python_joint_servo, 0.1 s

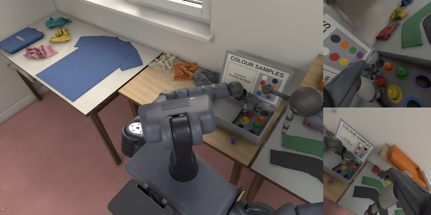R joints 122 50 -84 123 -91 93 -107, 443 -161 352, 0 0 -100, 100 0 0, 96, tips 15 -12 123, 21 106 124, 4 106 125, -13 107 122, -28 104 102. L joints 67 22 -69 80 54 -62 23, 645 31 63, -1 -1 -100, -85 52 0, 32, tips 15 -23 124, 24 -71 125, 6 -69 125, -10 -41 58, -22 -40 53. Torso joints 602. Base. Camera -165 -187 1006, 45 49 -75, 64 -76 -11
right.servo_j([2.138, 0.876, -1.474, 2.146, -1.593, 1.629, -1.875])
right.gripper.move(0.096)
right.move_thumb(0.015, -0.012, 0.123)
right.move_index(0.021, 0.106, 0.124)
right.move_middle(0.004, 0.106, 0.125)
right.move_ring(-0.013, 0.107, 0.122)
right.move_little(-0.028, 0.104, 0.102)
left.servo_j([1.171, 0.387, -1.207, 1.389, 0.937, -1.088, 0.403])
left.gripper.move(0.032)
left.move_thumb(0.015, -0.023, 0.124)
left.move_index(0.024, -0.071, 0.125)
left.move_middle(0.006, -0.069, 0.125)
left.move_ring(-0.010, -0.041, 0.058)
left.move_little(-0.022, -0.040, 0.053)
torso.move(0.602)
base.move(0.000, 0.000, 0.000)

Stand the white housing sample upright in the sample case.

left.gripper.move(0.031)
left.move_thumb(0.014, -0.024, 0.124)
left.move_index(0.024, -0.070, 0.125)
left.move_ring(-0.010, -0.041, 0.062)
left.move_little(-0.021, -0.039, 0.057)
base.move(0.000, 0.000, -0.001)
